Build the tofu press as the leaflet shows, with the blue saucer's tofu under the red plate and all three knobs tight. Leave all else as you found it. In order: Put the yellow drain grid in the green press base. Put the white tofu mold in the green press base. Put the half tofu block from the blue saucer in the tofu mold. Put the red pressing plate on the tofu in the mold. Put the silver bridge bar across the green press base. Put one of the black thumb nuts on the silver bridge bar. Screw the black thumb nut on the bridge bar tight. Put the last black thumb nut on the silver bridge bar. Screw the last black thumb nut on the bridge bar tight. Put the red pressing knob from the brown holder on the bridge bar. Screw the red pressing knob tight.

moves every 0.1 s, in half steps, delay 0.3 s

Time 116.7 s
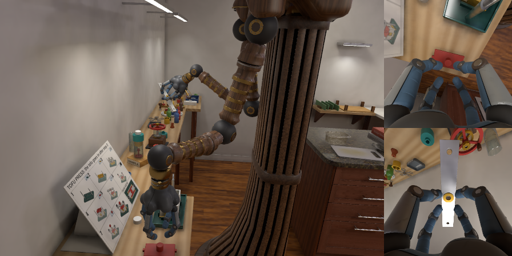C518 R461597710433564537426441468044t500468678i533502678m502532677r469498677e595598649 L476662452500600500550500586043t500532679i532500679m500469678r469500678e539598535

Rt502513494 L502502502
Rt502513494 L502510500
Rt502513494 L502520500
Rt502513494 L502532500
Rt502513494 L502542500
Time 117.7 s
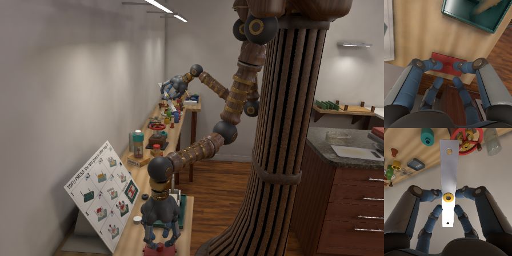C518 R461597710433564537426441468044t500468678i533502678m502532677r469498677e595598649 L476675452500600500549500587043t500532679i532500679m500469678r469500678e540598534

Rt502513494 L502508500
Rt502513494
Rt502513494
Rt502513494
Rt502513494
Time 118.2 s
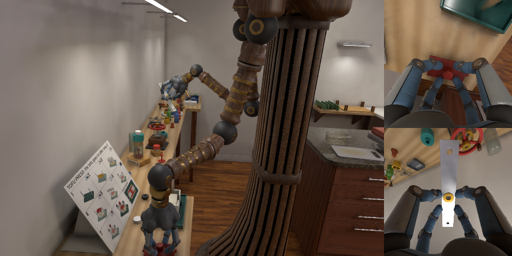C518 R461597710433564537426441468044t500468678i533502678m502532677r469498677e595598649 L476679452500600500550500587043t500532679i532500679m500469678r469500678e539598534

Rt502513494
Rt502513494
Rt502513494
Rt502513494 L504498500
Rt502513494
Rt502513494
Rt502513494
Rt502513494 Lt500499500i499500500
Rt502513494 Lt500494500i493500500m500506500r506500500
Rt502513494 Lt500489500i488500500m500511500r511500500
Rt502513494 Lt500488500i487500500m500512500r511500500
Rt502513494 Lt500494500i495500499m500506500r506500500
Rt502513494 Lt500498498i495500497m500504497r504500497
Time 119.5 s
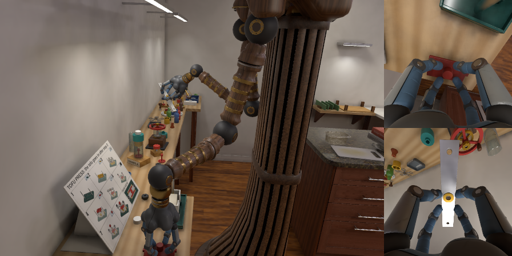C518 R461597710433564537426441468044t500468678i533502678m502532677r469498677e595598649 L476679452500600500549500587037t500528679i528500679m500471679r472500679e540598534

Rt502513494 Lt500496496i492500494m500507495r507500495
Rt502513494
Rt502513494 Lt500497498i494500497m500505498r505500498
Rt502513494
Rt502513494
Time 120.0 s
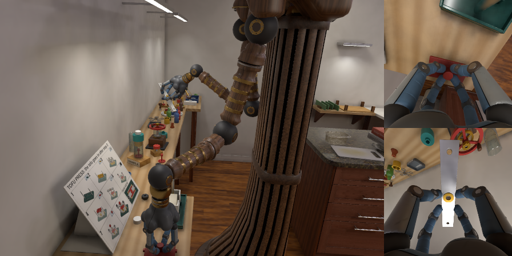C518 R461597710433564537426441468044t500468678i533502678m502532677r469498677e595598649 L476679452500600500549500587021t500521678i520500678m500479677r480500677e540598534

Rt502513494
Rt502513494
Rt502513494
Rt502513494 L502490500
Rt502513494 L502478500
Rt502513494 L502460500
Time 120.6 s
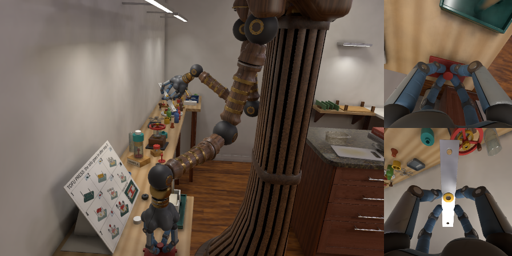C518 R461597710433564537426441468044t500468678i533502678m502532677r469498677e595598649 L476679452500600500549500587022t500521677i521500678m500479678r479500678e540598534

Rt502513494 L504442502e496498506
Rt502513494 L504424502500502500500i493501497m500506497r506500497e496498508
Rt502513494 L502410506498504502500t500496498i492501496m500507496r507500496e498498506
Rt502513494 L504402510498506504500t500495498i491501496m500508496r508500496
Rt502513494 L505398516496510506500
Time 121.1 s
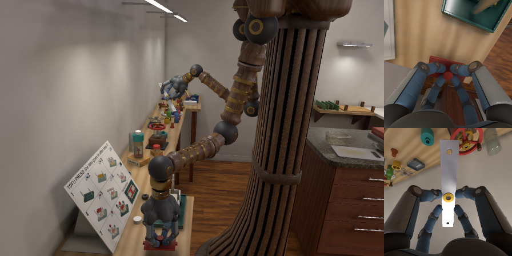C518 R461597710433564537426441468044t500468678i533502678m502532677r469498677e595598649 L476667452500600500550500587022t500521677i520500678m500479678r479500678e540598534

Rt502513494 L505404518494514508500t500494497e517504511
Rt502513494 L507414522492516508500i491500495e490498538
Rt502513494 L507418526492518510500e473492555
Rt502513494 L505410528492520510500e484492545
Rt502513494 L507402530488520509500
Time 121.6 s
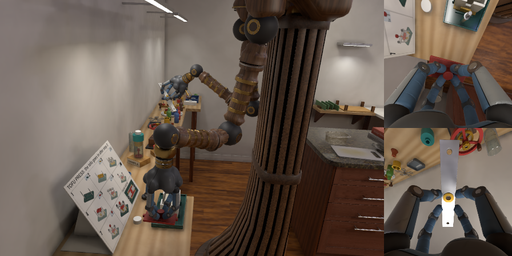C518 R461597710433564537426441468044t500468678i533502678m502532677r469498677e595598649 L477641455493600494558509581021t500520677i520500678m500480677r480500677e544598538

Rt502513494 L508406532485522511500
Rt502513494 L508418534487524511500
Rt502513494 L506440534485526511500
Rt502513494 L506460534483526513500
Rt502513494 L506478536483526513500
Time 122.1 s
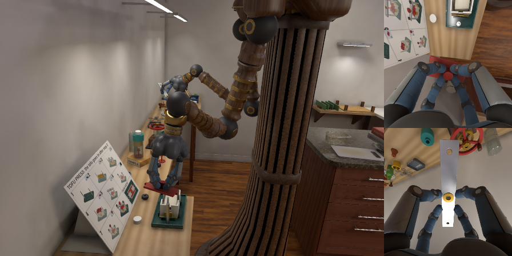C518 R461597710433564537426441468044t500468678i533502678m502532677r469498677e595598649 L478614464479596484573526563021t500520677i520500678m500480677r480500677e543597550

Rt502513494 L508490538481528513500
Rt502513494 L508494538479528513500
Rt502513494 L510494539479526513500
Rt502513494 L510494539479524511500e542470578
Rt502513494 L508496536482524507500e545472564
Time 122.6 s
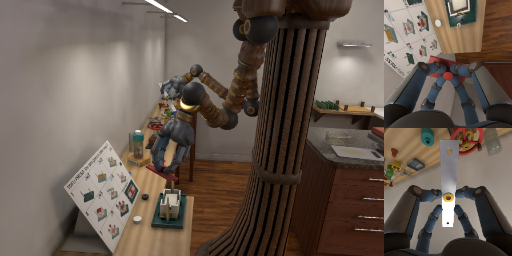C518 R461597710433564537426441468044t500468678i533502678m502532677r469498677e595598649 L478610474461589476581546536021t500520677i520500678m500480677r480500677e547591573

Rt502513494 L506498534484526499500e526474551
Rt502513494 L506500534488524493500e506476540
Rt502513494 L504502534495524486500e501492514
Rt502513494 L502504534499526478500e492502496
Rt502513494 L502506532501526476500e483504489
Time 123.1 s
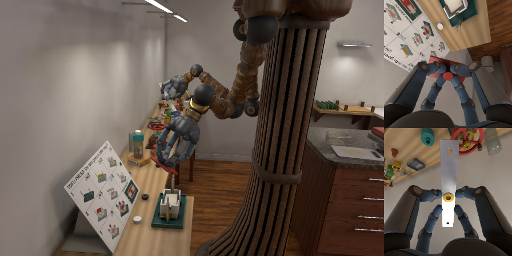C518 R461597710433564537426441468044t500468678i533502678m502532677r469498677e595598649 L480609483453584473585551511021t500520677i520500678m500480677r480500677e555583591

Rt502513494 L504504532503526476500e487512477
Rt502513494 L504504532505526476500e496520466
Rt502513494 L504510532505528476500e489514473
Rt502513494 L504524532505528476500e483504489
Rt502513494 L504538532505526478500e494504492
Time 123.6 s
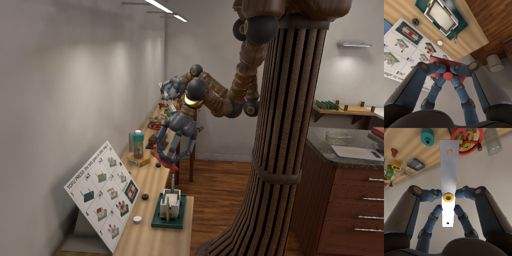C518 R461597710433564537426441468044t500468678i533502678m502532677r469498677e595598649 L480610494467593483594532489021t500520677i520500678m500480677r480500677e553585587

Rt502513494 L502560532505526480500e498498504
Rt502513494 L503580530505526480500i492501496m501508496r508501496e493490516
Rt502513494 L505592530505526480500e504494510
Rt502513494 L505598530505524480500e516504495
Rt502513494 L505600526505522482500
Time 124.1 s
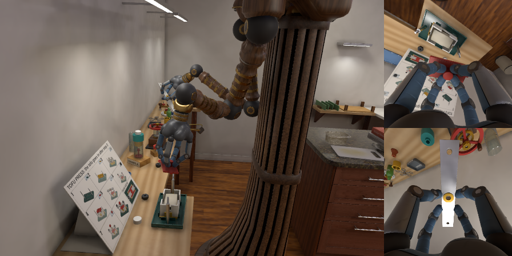C518 R461597710433564537426441468044t500468678i533502678m502532677r469498677e595598649 L481624503484599494593513465021t500520677i520500678m500480677r480500677e552584588

Rt502513494 L503594522505520486500
Rt502513494 L503580516504516490500
Rt502513494 L504562510502510492500
Rt502513494 L502542504
Rt502513494 L502524500
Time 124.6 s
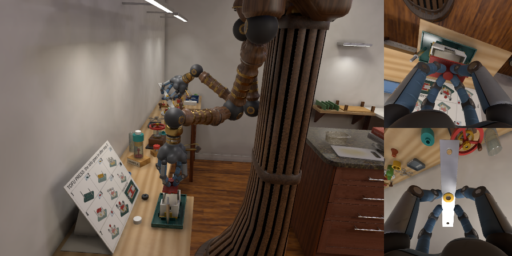C518 R461597710433564537426441468044t500468678i533502678m502532677r469498677e595598649 L482650511499600500585501447021t500520677i520501678m500480677r480500677e555586585

Rt502513494
Rt502513494 L502500498
Rt502513494
Rt502513494
Rt502513494
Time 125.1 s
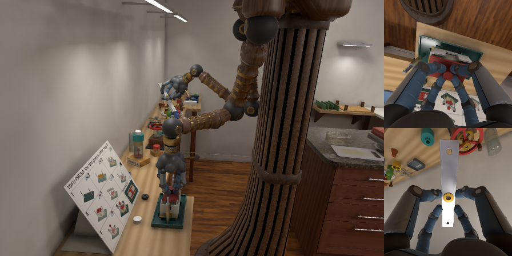C518 R461597710433564537426441468044t500468678i533502678m502532677r469498677e595598649 L482657512501600500584499446021t500520677i520501678m500480677r480500677e555586585

Rt502513494
Rt502513494
Rt502513494 L502500496
Rt502513494
Rt502513494
Rt502513494
Rt502513494
Rt502513494 L502500498
Rt502513494 L502502496
Rt502513494 L502508496
Rt502513494 L502514496
Rt502513494 L504518496502498500500
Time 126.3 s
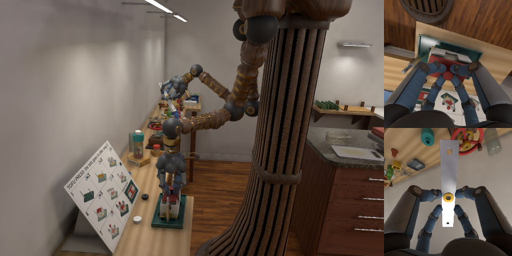C518 R461597710433564537426441468044t500468678i533502678m502532677r469498677e595598649 L482657511501600500584499446021t500520677i520501678m500480677r480500677e555586585

Rt502513494 L504520498
Rt502513494 L502518498
Rt502513494 L502518498
Rt502513494 L502516500i495501499m501508496r511502494
Rt502513494 L502510500
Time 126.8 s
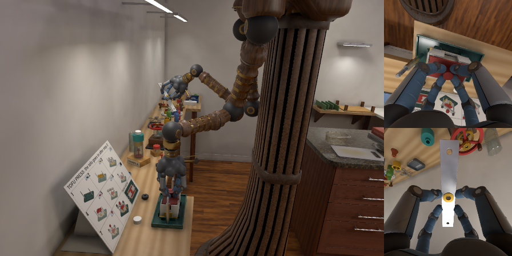C518 R461597710433564537426441468044t500468678i533502678m502532677r469498677e595598649 L482662511501600501585500447021t500520677i518500676m499480678r478500678e555587584

Rt502513494
Rt502513494 L502500498
Rt502513494 Li493501496r508501496
Rt502513494
Rt502513494
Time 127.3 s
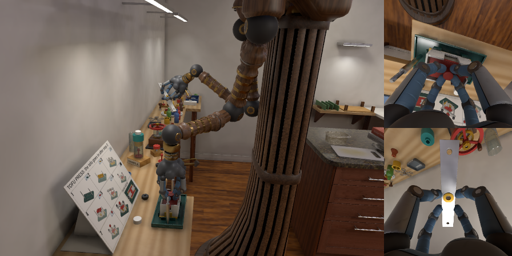C518 R461597710433564537426441468044t500468678i533502678m502532677r469498677e595598649 L482664511501600501585500447021t500520677i520501678m500480678r480501677e555587584

Rt502513494 Lt500497498i496500498m500504498r504501498
Rt502513494 Lt500501500i500500501m500501500r501500500
Rt502513494 Li501500500m500499500r499500500
Rt502513494 Lt500501500i502500500m500498500r498500500
Rt502513494 Lt500502500m500498500r498500500
Rt502513494 Lt500503500i503500500m500497500r497500500
Rt502513494 Lt500505500i507500500m500494500r495500500
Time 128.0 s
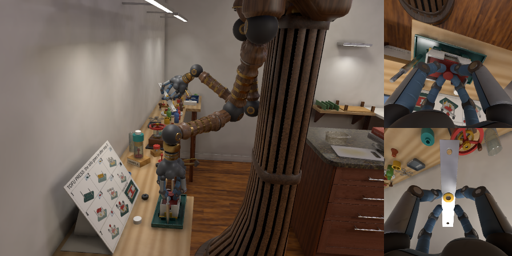C518 R461597710433564537426441468044t500468678i533502678m502532677r469498677e595598649 L482664511501600501585500447024t500522678i522501678m500478678r478501678e555587584

Rt502513494 Lt500505501m500494501r495499501
Rt502513494 Lt500504501i505499501r496499501
Rt502513494 Lm500497501
Rt502513494 Lt500502501r498500501
Rt502513494 Lt500502501m499497501
